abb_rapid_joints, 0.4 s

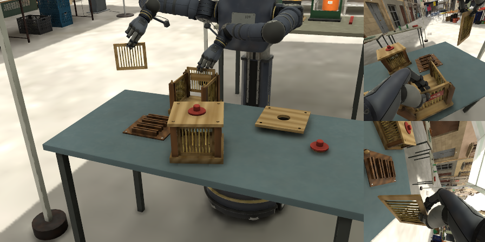R joints 124 76 -113 120 56 -60 10, 556 -376 320, 39 -50 -77, 84 53 9, 1, tips 15 38 124, 24 53 126, 7 55 125, -10 42 58, -21 41 53. L joints 91 7 -101 130 38 -90 141, 363 -113 180, 6 -45 -89, -100 -8 -3, 3, tips 15 -37 125, 24 -55 125, 6 -54 126, -10 -42 58, -22 -41 53. Torso joints 693. Base. Camera 1951 721 783, -77 -46 -44, -50 87 -5
T_ROB_R: MoveAbsJ [124.0,75.6,-113.4,119.9,56.0,-60.0,10.0], vmax, fine, tool0;
T_ROB_R: g_MoveTo 1.0;
T_ROB_R: Set_thumb [14.6,37.6,124.4];
T_ROB_R: Set_index [23.7,52.6,125.5];
T_ROB_R: Set_middle [6.5,54.7,125.1];
T_ROB_R: Set_ring [-10.1,42.2,57.9];
T_ROB_R: Set_little [-21.5,41.2,52.7];
T_ROB_L: MoveAbsJ [90.7,6.7,-101.0,130.2,38.0,-89.9,140.6], vmax, fine, tool0;
T_ROB_L: g_MoveTo 2.6;
T_ROB_L: Set_thumb [14.8,-36.8,124.5];
T_ROB_L: Set_index [23.8,-54.6,125.5];
T_ROB_L: Set_middle [6.5,-54.0,125.7];
T_ROB_L: Set_ring [-9.6,-41.5,58.0];
T_ROB_L: Set_little [-21.6,-40.6,53.2];
Set_torso [693.0];
Set_base [0.0,0.0,0.0];

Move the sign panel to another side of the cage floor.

T_ROB_R: MoveAbsJ [123.9,75.6,-113.1,119.9,56.1,-60.2,9.9], vmax, fine, tool0;
T_ROB_R: g_MoveTo 0.3;
T_ROB_R: Set_thumb [15.0,44.5,122.4];
T_ROB_R: Set_index [23.2,50.1,124.3];
T_ROB_R: Set_middle [6.1,51.5,123.8];
T_ROB_R: Set_ring [-10.2,42.4,57.6];
T_ROB_R: Set_little [-21.1,41.2,52.7];
T_ROB_L: MoveAbsJ [88.3,6.3,-105.7,129.1,33.1,-88.4,142.5], vmax, fine, tool0;
T_ROB_L: g_MoveTo 0.0;
T_ROB_L: Set_thumb [15.0,-42.6,122.9];
T_ROB_L: Set_index [23.5,-51.9,123.9];
T_ROB_L: Set_middle [5.9,-49.8,123.3];
T_ROB_L: Set_ring [-9.6,-41.6,57.8];
T_ROB_L: Set_little [-21.3,-40.6,53.2];
